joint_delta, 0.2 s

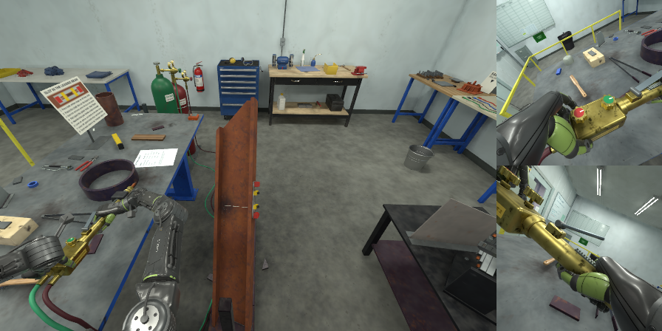R joints 94 42 -124 51 14 56 88, 635 -238 1026, 14 56 -81, 52 66 54, 0, tips 76 59 100, 20 34 83, 6 28 74, -8 24 72, -19 26 74. L joints 121 -6 -103 91 84 -92 139, 461 -102 1132, 17 -18 -97, -76 -65 -1, 38, tips 16 -12 125, 16 -87 125, 7 -45 63, -10 -43 56, -22 -42 51. Torso joints 467. Base. Camera -227 -251 1812, 54 -58 -61, -73 -68 0

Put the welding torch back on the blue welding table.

R484497497486508508514500t492521489i500497497m500501496r500500498l502499495 L457516516519454492501485t495465491i503537492 B500500500
